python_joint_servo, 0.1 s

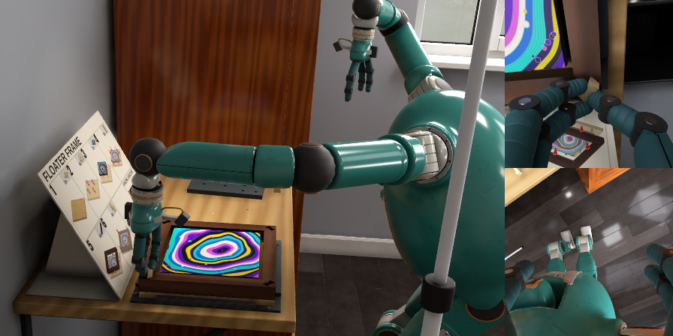R joints 147 83 -69 129 -41 101 5, 281 -177 283, 0 0 -100, -17 -99 0, 113, tips 0 -65 145, 12 64 147, -12 65 146. L joints 94 89 -72 56 -79 86 89, 535 601 69, 4 1 -100, -16 99 1, 0, tips 0 7 145, 12 -9 146, -12 -2 146. Torso joints 400. Base. Camera -13 1618 736, 29 -89 -36, -94 -33 5
right.servo_j([2.557, 1.450, -1.206, 2.254, -0.724, 1.768, 0.090])
right.gripper.move(0.113)
right.move_thumb(0.000, -0.065, 0.145)
right.move_index(0.012, 0.064, 0.147)
right.move_middle(-0.012, 0.065, 0.146)
left.servo_j([1.645, 1.559, -1.264, 0.981, -1.383, 1.507, 1.551])
left.gripper.move(0.000)
left.move_thumb(0.000, 0.007, 0.145)
left.move_index(0.012, -0.009, 0.146)
left.move_middle(-0.012, -0.002, 0.146)
torso.move(0.400)
base.move(0.000, 0.000, 0.000)

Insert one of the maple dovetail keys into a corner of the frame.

right.gripper.move(0.112)
left.servo_j([1.644, 1.562, -1.264, 0.989, -1.384, 1.506, 1.556])
left.move_thumb(0.000, -0.003, 0.139)
left.move_index(0.012, 0.005, 0.140)
left.move_middle(-0.012, 0.000, 0.145)
